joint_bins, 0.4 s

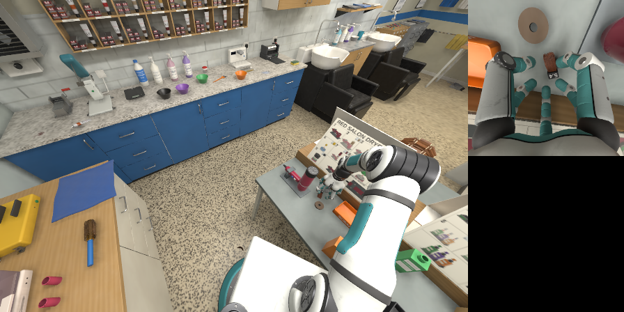R joints 9 56 86 -2 40 -21, 642 -93 52, -4 -2 -100, 97 23 -4, 45, tips 0 -41 147, 38 -13 146, 16 21 147, -14 20 147, -25 -8 147. Torso joints 762. Base. Head 25 50. Camera 13 219 904, 58 27 -77, 42 -91 0

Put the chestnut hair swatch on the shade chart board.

126 133 123 132 122 83 73 128 128 128 128 128 128 128 128 128 128 128 128 128 128 128 128 128 128 128 128 128
